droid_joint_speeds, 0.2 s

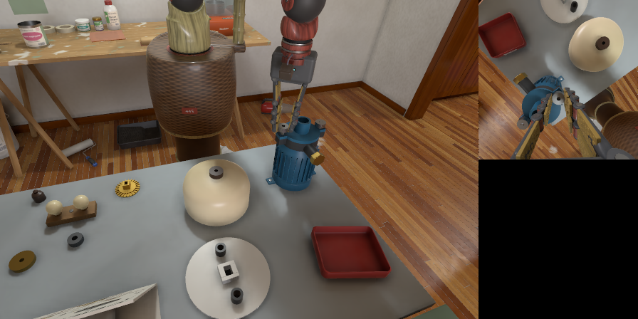R joints -29 16 35 81 1 48 -132, 557 292 207, -1 1 -100, -34 -94 0, 25. Torso joints 257. Base. Camera 1147 142 583, -76 5 -64, 4 100 3

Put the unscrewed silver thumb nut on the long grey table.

[0.00, -0.01, -0.01, 0.01, 0.01, 0.01, -1.49, 0.83, 0.000, 0.000, 0.000, 0.00]
